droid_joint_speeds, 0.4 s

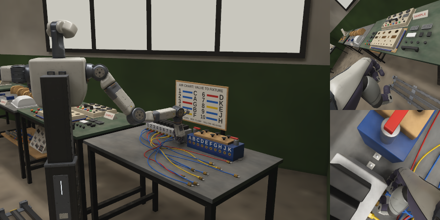R joints -8 34 60 65 28 -86 84, 247 -724 42, 60 29 -75, -59 -46 -66, 16, tips 17 25 107, 17 69 108, 7 43 74, -9 39 65, -22 40 58. L joints 89 68 -94 127 54 -69 66, 502 253 317, 0 0 -100, -100 0 0, 15, tips 17 -25 106, 17 -68 107, 6 -44 74, -10 -40 66, -21 -39 60. Torso joints 885. Base. Camera -1789 -329 728, 96 -15 -22, -15 -99 0

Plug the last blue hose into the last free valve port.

[-0.21, -0.32, -0.25, 1.07, -0.47, -0.50, 0.56, 0.90, 0.003, 0.012, 0.000, 0.003, -0.013, 0.000, 0.000, 0.000, 0.000, 0.000, 0.000, 0.000, 0.002, -0.002, 0.003, 0.00, -0.01, 0.00, -0.02, 0.00, 0.00, 0.00, 0.83, 0.000, 0.000, 0.000, 0.000, 0.000, 0.000, 0.000, 0.000, 0.000, 0.000, 0.000, 0.000, 0.000, 0.000, 0.000, 0.000, 0.000, 0.000, 0.000]
